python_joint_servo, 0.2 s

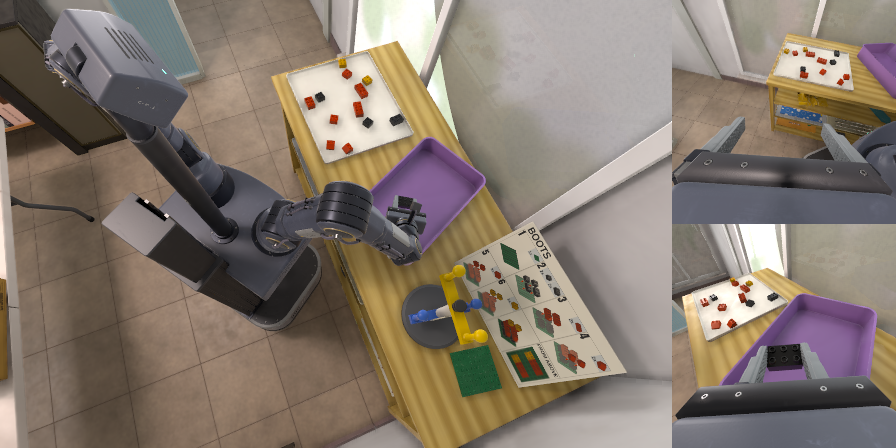R joints 77 10 9 120 65 59 38, 345 -434 192, 80 33 -50, 38 -92 0, 46. L joints 70 -16 -16 115 42 85 56, 217 423 317, 71 -34 -62, -43 -90 0, 110. Torso joints 521. Base. Camera -153 -482 1156, 31 18 -94, 56 -83 2
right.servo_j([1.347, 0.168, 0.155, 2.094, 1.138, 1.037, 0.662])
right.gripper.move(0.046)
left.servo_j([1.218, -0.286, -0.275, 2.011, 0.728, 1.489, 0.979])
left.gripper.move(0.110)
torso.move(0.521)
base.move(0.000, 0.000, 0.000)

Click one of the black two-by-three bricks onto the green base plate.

right.servo_j([1.472, 0.069, 0.034, 2.083, 1.095, 1.183, 0.706])
right.gripper.move(0.037)
